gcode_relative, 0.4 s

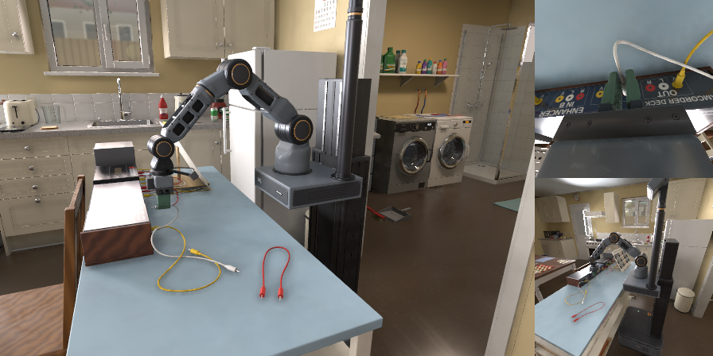R 568 53 79, 3 0 -100, 2 100 0, 11. Base. Camera 704 1126 472, -41 -87 -28, -90 43 1

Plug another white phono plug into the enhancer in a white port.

G91 G1 X2.7 Y-30.2 Z-23.9 A-0.3 B0.0 C-0.5 S5.8
